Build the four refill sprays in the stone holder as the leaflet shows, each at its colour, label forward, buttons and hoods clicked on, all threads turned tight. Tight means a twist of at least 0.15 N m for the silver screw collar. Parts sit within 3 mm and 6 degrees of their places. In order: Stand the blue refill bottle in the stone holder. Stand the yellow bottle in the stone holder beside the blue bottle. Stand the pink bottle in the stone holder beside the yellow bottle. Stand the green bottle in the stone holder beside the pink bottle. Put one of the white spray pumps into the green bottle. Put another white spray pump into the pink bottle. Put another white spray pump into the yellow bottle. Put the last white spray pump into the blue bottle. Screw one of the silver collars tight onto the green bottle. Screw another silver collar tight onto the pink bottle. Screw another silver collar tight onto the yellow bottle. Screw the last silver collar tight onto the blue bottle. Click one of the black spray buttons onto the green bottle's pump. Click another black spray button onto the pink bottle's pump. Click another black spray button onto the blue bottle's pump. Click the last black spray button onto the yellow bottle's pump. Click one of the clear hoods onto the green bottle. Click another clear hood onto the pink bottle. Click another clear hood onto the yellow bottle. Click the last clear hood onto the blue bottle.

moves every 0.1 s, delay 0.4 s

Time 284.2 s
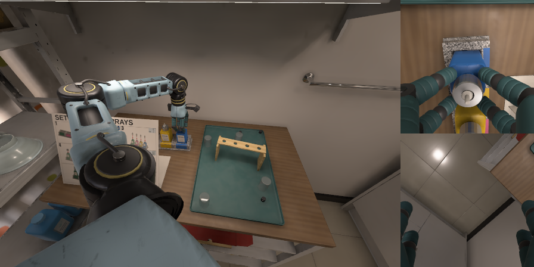C543 R628560256500600500443500582112t519434631i519566631m481566631r481434631e599519186 L479618387500600499493499400021t519519631i519481631m481481631r481519631e429550330 E555543

L499498499501434501500
L500499499500435501500
L500499499500435501500
L500499498500434500500
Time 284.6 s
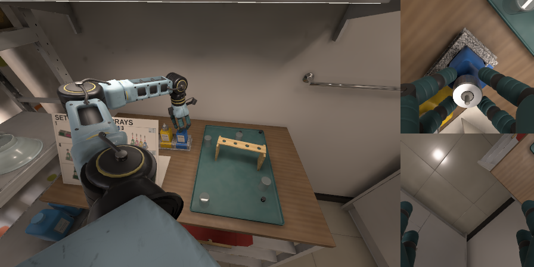C543 R628560256500600500443500582112t519434631i519566631m481566631r481434631e599519186 L479618387500600499573499431021t519519631i519481631m481481631r481519631e429550330 E555543

L500499498500434500500
L500499498500434500500
L499499499500435500500
L499499499500435501500
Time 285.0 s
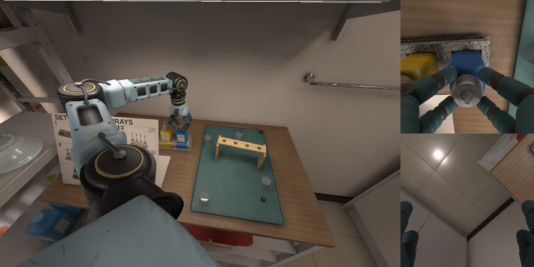C543 R628560256500600500443500582112t519434631i519566631m481566631r481434631e599519186 L479617387500600499600500503021t519519631i519481631m481481631r481519631e429550330 E555543

L500499499500434501500
Re501500502 L500499499500434500500e501503501
L500499499500434500500
L500498499500435500500
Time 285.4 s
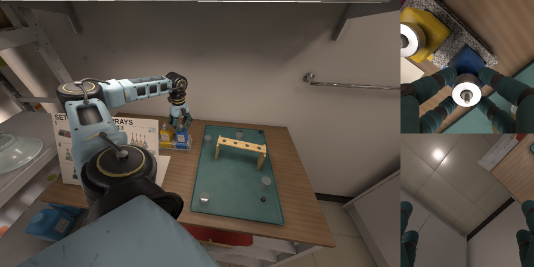C543 R628560256500600500443500582112t519434631i519566631m481566631r481434631e599519186 L479617387500600499575500566021t519519631i519481631m481481631r481519631e429549330 E555543

L500499498500435501500
L500499498500434500500
L500499498500434500500
L500499498500434500500
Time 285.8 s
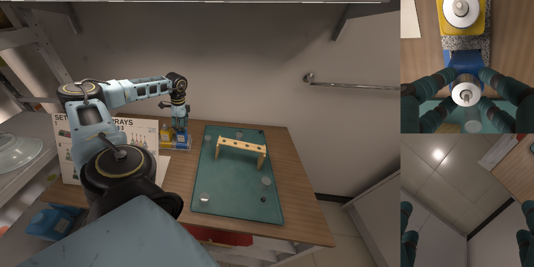C543 R628560256500600500443500582112t519434631i519566631m481566631r481434631e599519186 L479617387500600500506500600021t519519631i519481631m481481631r481519631e428550330 E555543

L500499499500435500500
L500499499500448500500
L499499499500469500500
hold
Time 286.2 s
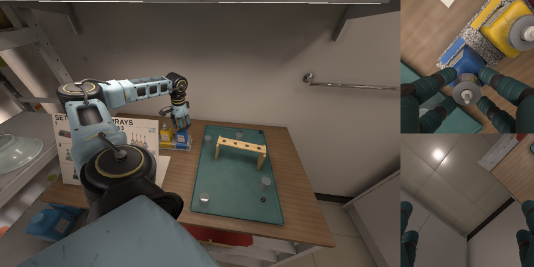C543 R628561256500600500443500582112t519434631i519566631m481566631r481434631e599519186 L479617387500600500426500568021t519519631i519481631m481481631r481519631e428549330 E555543

hold
hold
hold
Lt500495500i500505500m500505500r500494500
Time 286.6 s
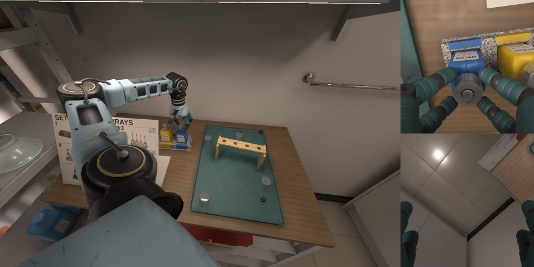C543 R628561256500600500443500582112t519434631i519566631m481566631r481434631e599519186 L479617387500600500402500521021t519519631i519481631m481481631r481519631e429549330 E555543

hold
Lt500495500i500505500m500505500r500494500
Lt500495500i500505500m500505500r500494500
Lt500495500i500505500m500505500r500494500
Lt500499500i500500499m500505500r500496500
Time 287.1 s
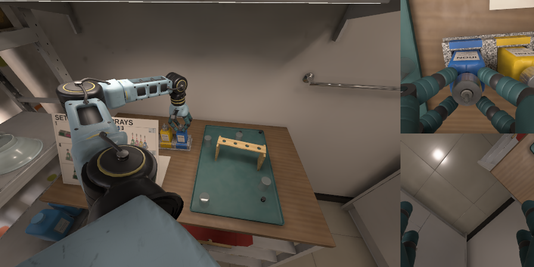C543 R628561256500600500443500582112t519434631i519566631m481566631r481434631e600519186 L479617387500600500402500518015t519516631i519484631m481484631r481515632e429549330 E555543

Lt500497499i500505498m500504498r500495498
Lt500494497i500511495m500510495r500489495
Lt500490495i500516493m500514493r500485492
Lt499493497i500512495m500511495r500488494
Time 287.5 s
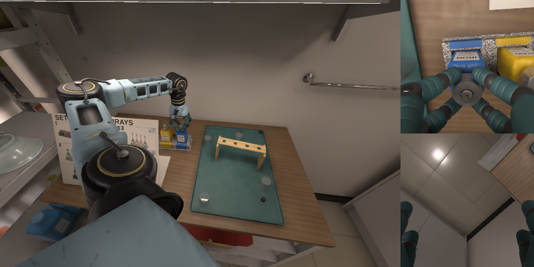C543 R628561256500600500443500582112t519434631i519566631m481566631r481434631e600519186 L479617387500600500402500518010t519512632i519486632m481488632r481511632e429549330 E555543

L500499498500505500500i500511496r500489495e500504502
L500499498500524500500e501504501
L500500498500544500500
L500500499500558500500m500509496
L500500499500564500500t500493497i500512495m500511495r500488494
L500499499500566500500i500514494m500513495r500487494
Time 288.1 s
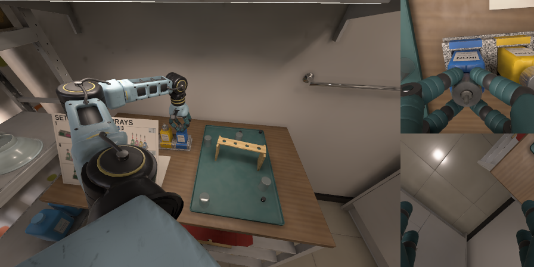C543 R628561256500600500443500582112t519434631i519566631m481566631r481434631e599519186 L479617387500600500402500519006t519510630i519488630m481490630r481509631e429549330 E555543

L500499498500566500500t500491496i500516493m500514493r500485492
L500499498500566499500r500485493
L500499498501565499500m500513494
L499499499501565499500t499492497e499503501
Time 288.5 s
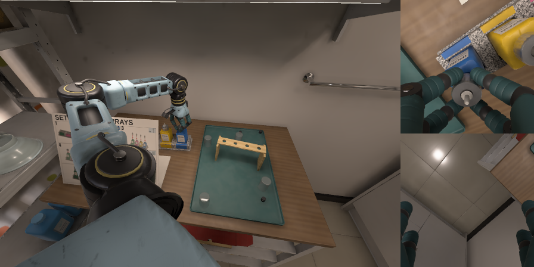C543 R628560256500600500443500582112t519434631i519566631m481566631r481434631e599519186 L479618387500600499430500571006t519511630i519488631m481490630r481509631e429550330 E555543

L499499499501566500500
L500499499501566500500
L500499499500566500500
L500499498500566500500
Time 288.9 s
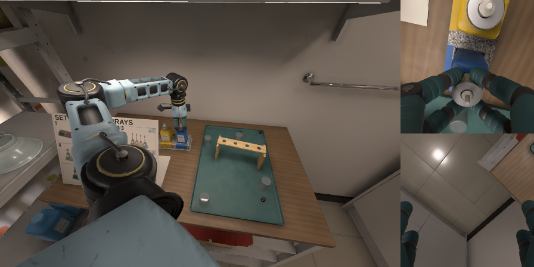C543 R628560256500600500443500582112t519434631i519566631m481566631r481434631e599519186 L479618387500600499501501600005t519510630i519489631m481491630r481509631e429549330 E555543

L500499498500566500500
L500499498500565500500
L500499499500565499500
L500499499500566499500
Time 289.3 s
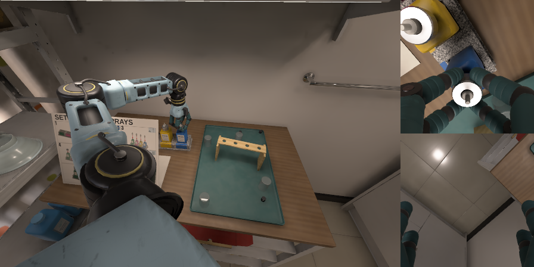C543 R628560256500600500443500582112t519434631i519566631m481566631r481434631e599519186 L479617387500600500572500570005t519510630i519489630m481491630r481509631e429550330 E555543

L499499499500566499500
L499499499501566499500e499503501
L499500499501565500500
L500499499501565500500
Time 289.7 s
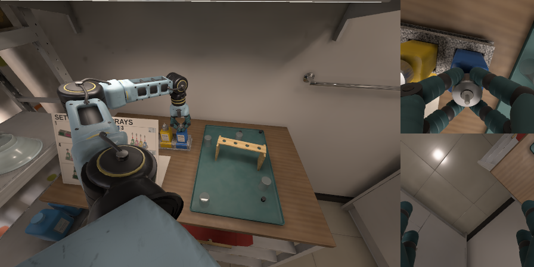C543 R628560256500600500443500582112t519434631i519566631m481566631r481434631e599519186 L479618387500600499600500499005t519510630i519489630m481491630r481509631e429549330 E555543

L500499498500566500500
L500499498500566500500
L500499498500566500500
L500499499500566500500
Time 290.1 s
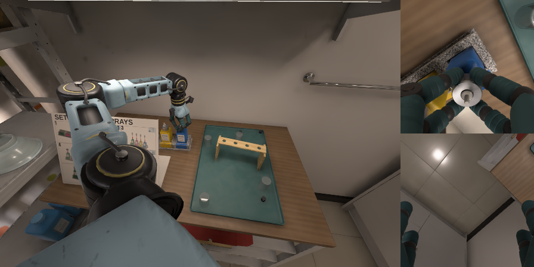C543 R628560256500600500443500582112t519434631i519566631m481566631r481434631e599519186 L479617387500600500562500422005t519510630i519489630m481491630r481509631e429549330 E555543

L500500499500561500500
L500499499500542500500
hold
hold
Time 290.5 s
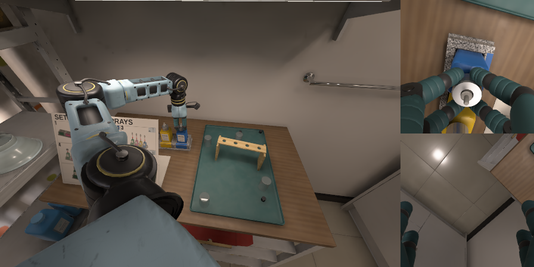C543 R628560256500600500443500582112t519434631i519566631m481566631r481434631e599519186 L479618387500600500498500400005t519510630i519489630m481491630r481509631e429549330 E555543

Lt499495498i500511495m500508497r500490495
hold
Li500510496r500490496
Lt500498499i500505498m500504498r500495498
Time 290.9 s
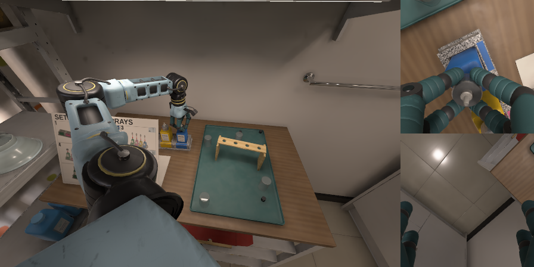C543 R628560256500600500443500582112t519434631i519566631m481566631r481434631e599519186 L479618387500600500446500416005t519510630i519489630m481491630r481509631e429549330 E555543

Lt501500500i500499500m500500499r500499500
Lt500502500i500498500m500498500r500502500
Lt500504500i500496500m500496500r500504500
Lt499506500i500494500m500494500r500508500
Lt499507500i500494500m500493500r500508500
Lt499507500i500496500r500508499
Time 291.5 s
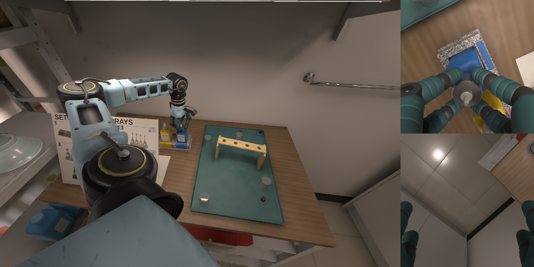C543 R628560256500600500443500582112t519434631i519566631m481566631r481434631e599519186 L479618387500600500445500417008t520511630i519487631m481489630r481511631e429549330 E555543

Lt500503501i500499500m500497501r500503500
L499499498500487500500t500500501
L499499498500466500500r500499500
L500499499500448500500
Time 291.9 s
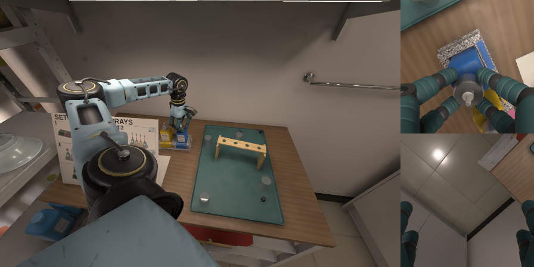C543 R628560256500600500443500582112t519434631i519566631m481566631r481434631e599519186 L479618387500600500445500417021t519519630i519481631m481482630r481519631e429549330 E555543

L500499499500439500500r500499500
L500498499500437500500
L500498498500436500500
L499499498500436500500
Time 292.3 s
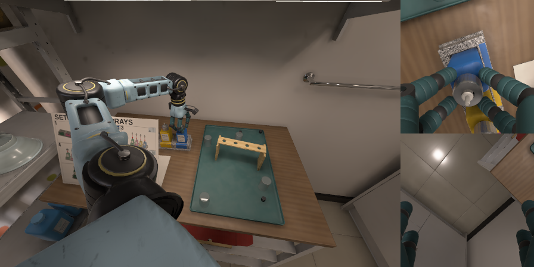C543 R628560256500600500443500582112t519434631i519566631m481566631r481434631e599519186 L479618387500600500466500406022t519519631i519481631m481481631r481520631e429549330 E555543

L500499498500435500500
L500498499500435500500
L500498499500435500500e499502500
L500499499500436501500
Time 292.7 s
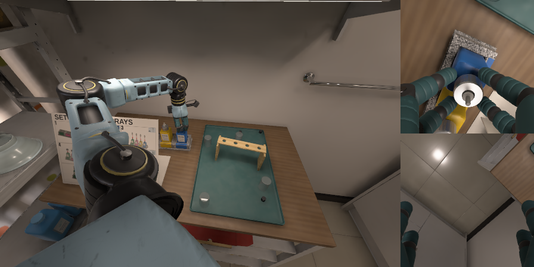C543 R628560256500600500443500582112t519434631i519566631m481566631r481434631e599519186 L479617387500600499539499408021t519519631i519481631m481481631r481519631e429548330 E555543

L500499498500436501500
L500499498500436501500
L499498498501436500500
L499498499501436500500
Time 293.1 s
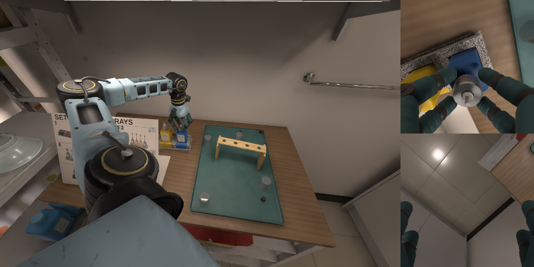C543 R628560256500600500443500582112t519434631i519566631m481566631r481434631e599519186 L479617387500600499593499462021t519519631i519481631m481481631r481519631e429548330 E555543

L500498499500436500500
L500499498500435500500
L500499498500435500500e500504502
L500499499500436500500
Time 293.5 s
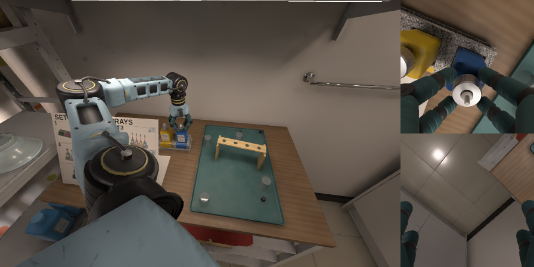C543 R628560256500600500443500582112t519434631i519566631m481566631r481434631e599519186 L479617387500600500589500546021t519519631i519481631m481481631r481519631e429548330 E555543

L500498499500436500500
L500499499500436500500
L500499498500436500500
L500499499500449500500
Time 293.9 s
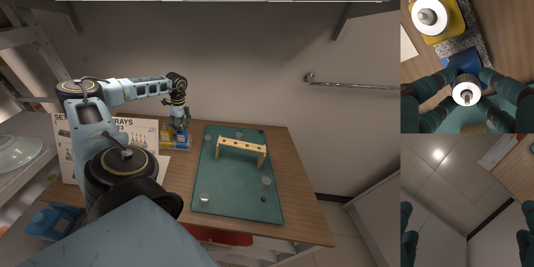C543 R628560256500600500443500582112t519434631i519566631m481566631r481434631e599519186 L479617387500600500540500592021t519519631i519481631m481481631r481519631e428548330 E555543

L500498499499470500500
hold
L499499498500496500500
hold
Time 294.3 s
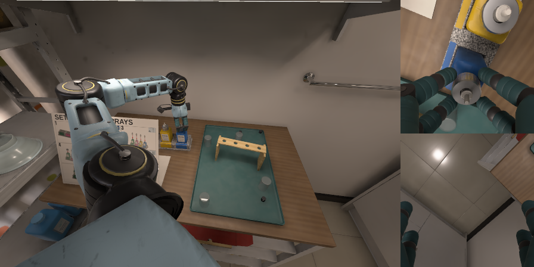C543 R628560256500600500443500582112t519434631i519566631m481566631r481434631e599519186 L479617387500600500466500594021t519519631i519481631m481481631r481519631e428548330 E555543

hold
hold
L500499499t500494499i500504500m500506499r500496500
hold
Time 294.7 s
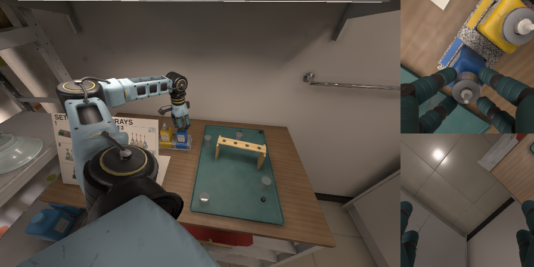C543 R628560256500600500443500582112t519434631i519566631m481566631r481434631e599519186 L479617387500600500450500586021t519519631i519481631m481481631r481519631e429548330 E555543

Lt500495500i500504500m500506500r500496500
Lt500496500i500504500m500505500r500496500
Lt500501500i500504500m500504500r500496500
Li500505500m500505500r500496500
Li500499500m500506500r500495500
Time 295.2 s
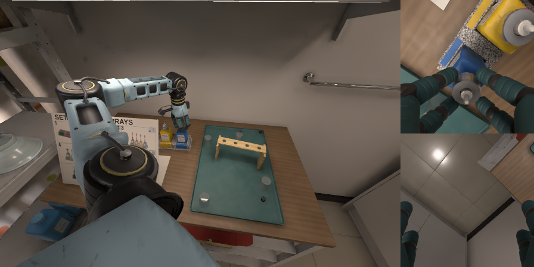C543 R628560256500600500443500582112t519434631i519566631m481566631r481434631e599519186 L479617387500600500450500586014t519514631i519484631m481485631r481516631e429548330 E555543

Lr500501500
Lm500507499
Lt500498500i500505499m500505498r500496499
Lt500494498i500511496m500509495r500488495
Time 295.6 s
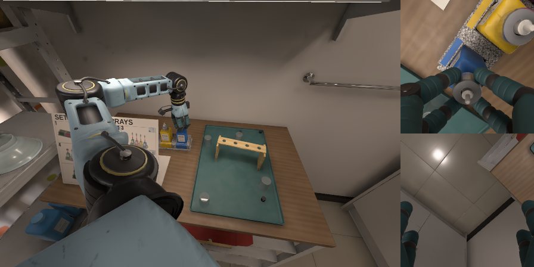C543 R628560256500600500443500582112t519434631i519566631m481566631r481434631e599519186 L479617387500600500450500586012t519515631i519486631m481488631r481513631e429548330 E555543

Lt500490496i500517493m500514492r500482492
L500499498500505500500t500492497i500511496m500511495r500487495
L500500498500524500500i500511496
L500500498500544500500t499494498m500510496
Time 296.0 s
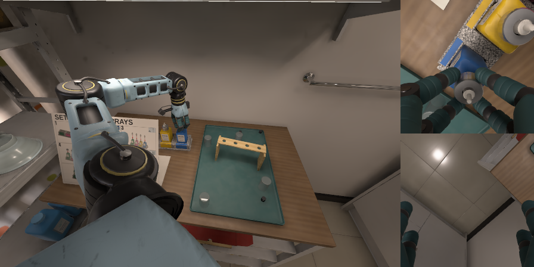C543 R628560256500600500443500582112t519434631i519566631m481566631r481434631e599519187 L479617387500600500450500586014t519516631i519485631m481491632r481514631e429548330 E555543

L500500499500558500500
L500500499500563500500t499493498i500512495m500512495r500488495
L500500499500564500500t499492497i500514494m500513493r500487494
L499500499501564500500t499491496i500515493m500515492r500485493
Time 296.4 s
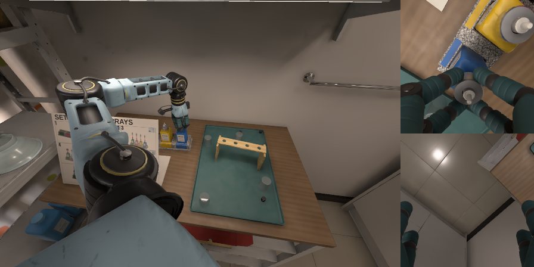C543 R628560256500600500443500582112t519434631i519566631m481566631r481434631e599519186 L479617387500600500457500590008t519513630i519489630m481493630r481509630e429548330 E555543

L499500499501564499500r500486493e500502501
L499500499500565499500i500515493m500514493
L500500499500565500500
L500499499500565500500
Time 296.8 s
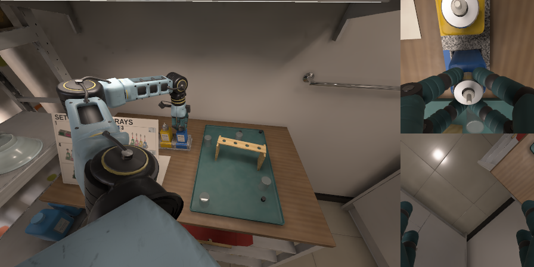C543 R628560256500600500443500582112t519434631i519566631m481566631r481434631e599519187 L479617387500600499527501596008t519513630i519489631m481493631r481509630e429548331 E555543

L500499499501564500500
L500500499500564499500
L500500498500564499500
L500500498500565499500e499504501
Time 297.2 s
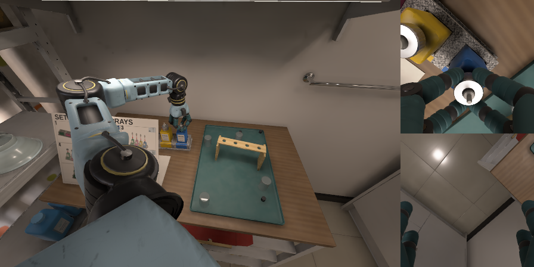C543 R628560256500600500443500582112t519434631i519566631m481566631r481434631e599519187 L479617387500600499591500541007t519513630i519489630m481494630r481508630e429548331 E555543

L500500499500565500500
L500500499500565500500
L500499499500564500500
L500499499500564499500
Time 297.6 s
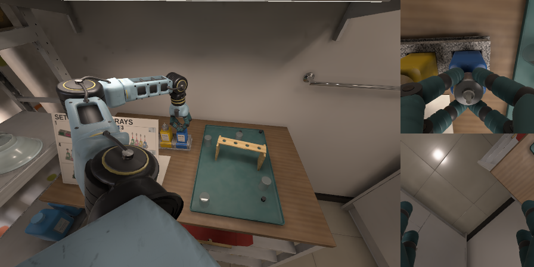C543 R628560256500600500443500582112t519434631i519566631m481566631r481434631e599519187 L479617387500600499597500476007t519513630i519489630m481494630r481508630e429548331 E555543

L500499499500564499500
L500500499500565499500
L500500498500565500500
L500500498500560500500
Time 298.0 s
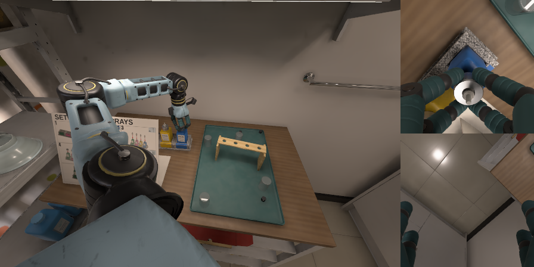C543 R628560256500600500443500582112t519434631i519566631m481566631r481434631e599519187 L479618387500600499552500415007t519513630i519489630m481494630r481508630e429549330 E555543

L500499498500541500500
hold
hold
Lt499495498i500510496m500509496r500491496
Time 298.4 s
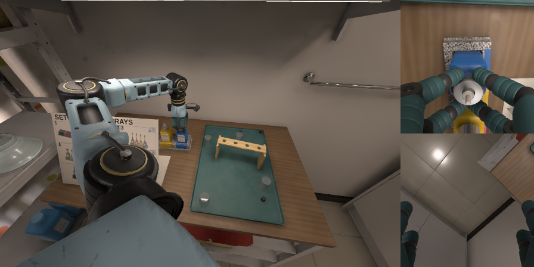C543 R628560256500600500443500582112t519434631i519566631m481566631r481434631e599519186 L479618387500600499478500403007t519513630i519489630m481494630r481508630e429548330 E555543

hold
hold
Lt500496499i500508497m500507497r500493497
Lt499500500i500502499m500499499r500500499
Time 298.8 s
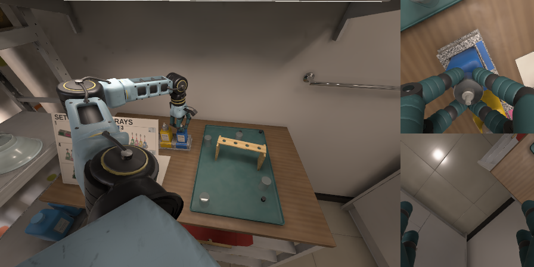C543 R628560256500600500443500582112t519434631i519566631m481566631r481434631e599519186 L479618387500600499445499417007t519513630i519489630m481494630r481508630e429548330 E555543

Lt500504501i500495501m500491501r500507501
Lt499505501i500493501m500489501r500509501
Li500493501m500488501r500510501
Lt499503500i500494500r500509501
Lt500501500i500498500m500497500r500503500
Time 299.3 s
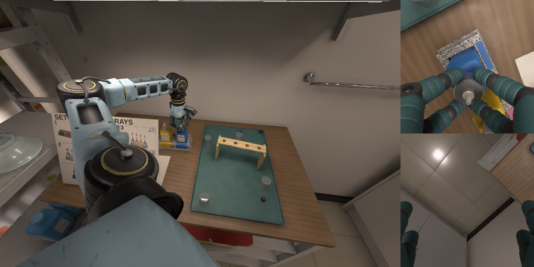C543 R628560256500600500443500582112t519434631i519566631m481566631r481434631e599519186 L479618387500600499445499417010t519514630i519488631m481492630r481510630e429548330 E555543

hold
L499499499501487500500r500498500
L499499499501466500500
L499499499500448500500r500499500
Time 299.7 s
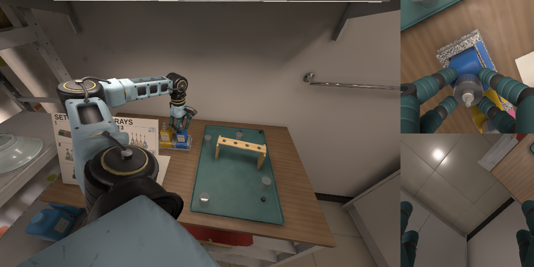C543 R628560256500600500443500582112t519434631i519566631m481566631r481434631e599519186 L479618387500600499445499417022t518519631i519481631m481481631r481520631e429548330 E555543

L500499499500439500500e501503502
L500499498500437500500
L500499498500436500500
L500499498500436500500
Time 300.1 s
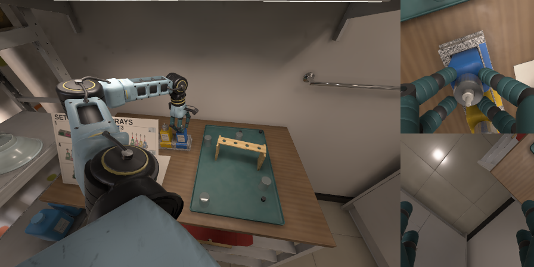C543 R628560256500600500443500582112t519434631i519566631m481566631r481434631e599519186 L479618387500600500465500406022t518519631i519481631m481481631r481519631e429548330 E555543

L500499499500436500500
L500499499500436500500
L500499499500435500500
L499499498500435501500
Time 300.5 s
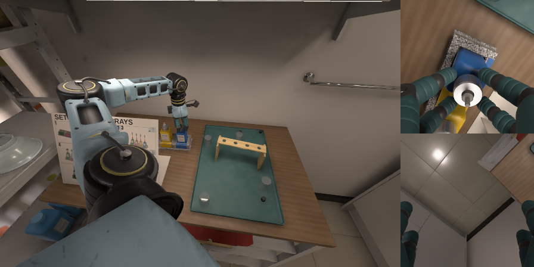C543 R628560256500600500443500582112t519434631i519566631m481566631r481434631e599519186 L479618387500600499539499408022t518519631i519481631m481481631r481519631e429548330 E555543

L499498498500436501500e500502501
L500498498500436501500
L500499499501436500500
L500499499501436500500
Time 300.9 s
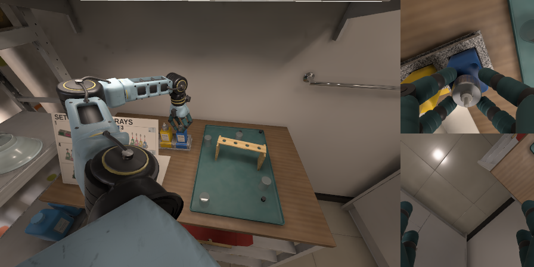C543 R628560256500600500443500582112t519434631i519566631m481566631r481434631e599519186 L479618387500600499596499471022t518519631i519481631m481481631r481519631e429548330 E555543

L500499499500436500500
L500499498500435500500
L500499498500435500500
L500499499500436500500e501503502
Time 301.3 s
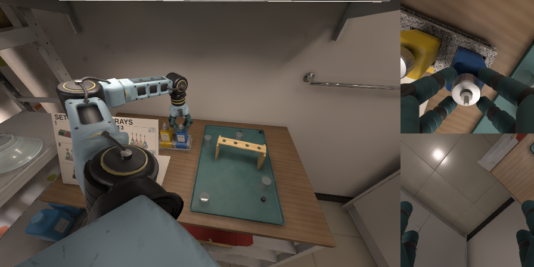C543 R628560256500600500443500582112t519434631i519566631m481566631r481434631e599519186 L479618387500600500593500537022t518519631i519481631m481481631r481519631e429548330 E555543

L500499499500436500500
L500499499500436500500
L499499498500436500500
L499498498500449500500
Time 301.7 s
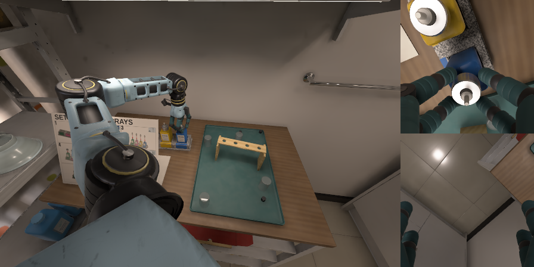C543 R628560256500600500443500582112t519434631i519566631m481566631r481434631e599519186 L479618387500600500541500591022t518519631i519481631m481481631r481519631e429548330 E555543

L500499499499469500500
L500499499
hold
hold
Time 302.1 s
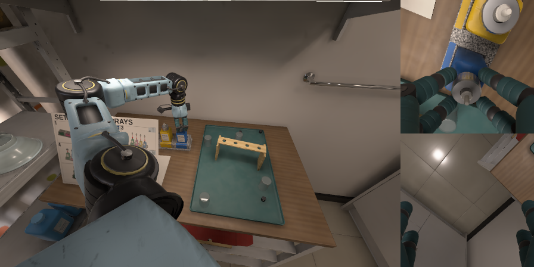C543 R628560256500600500443500582112t519434631i519566631m481566631r481434631e599519186 L479617387500600500467500594022t518519631i519481631m481481631r481519631e429548330 E555543

hold
Lt500495500i500505500m500506500r500495500
hold
Lt500495500i500505500r500495500
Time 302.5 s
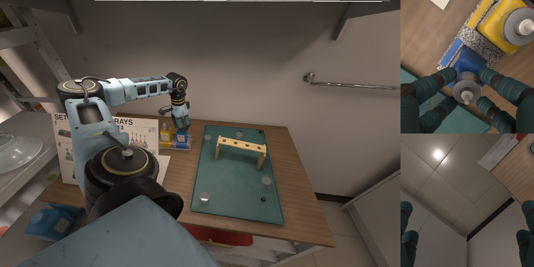C543 R628560256500600500443500582112t519434631i519566631m481566631r481434631e599519186 L479617387500600499450501587022t518519631i519481631m481481631r481519631e429548330 E555543

Lt500495500i500505500m500506500r500495500
Lt500497500i500501500m500506500r500495500
Lt500500499m500506500r500495500
Lt500497499i500505498m500504498r500497499
Lt500493497i500512495m500509495r500493496
